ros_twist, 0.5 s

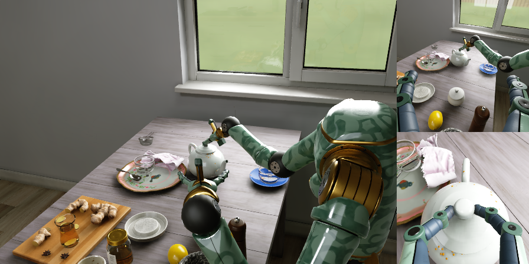R 539 -433 138, 67 -34 -65, -46 -89 -1, 15, tips 0 -12 96, 0 14 96. L 333 158 375, 32 -94 -13, -95 -32 2, 83, tips 0 50 96, 0 -49 97. Camera 88 799 786, 33 -85 -41, -94 -35 -5

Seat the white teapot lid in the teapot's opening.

right_twist: {linear: {x: 0.000, y: 0.000, z: 0.000}, angular: {x: 0.00, y: 0.00, z: 0.00}}
right_gripper: {position: 0.046}
right_thumb: {thumb_x: 0.000, thumb_y: -0.045, thumb_z: 0.004}
right_index: {index_x: 0.000, index_y: 0.048, index_z: 0.006}
left_twist: {linear: {x: 0.000, y: 0.000, z: 0.000}, angular: {x: 0.00, y: 0.00, z: 0.00}}
left_gripper: {position: 0.083}
left_thumb: {thumb_x: 0.000, thumb_y: 0.000, thumb_z: 0.000}
left_index: {index_x: 0.000, index_y: 0.000, index_z: 0.000}
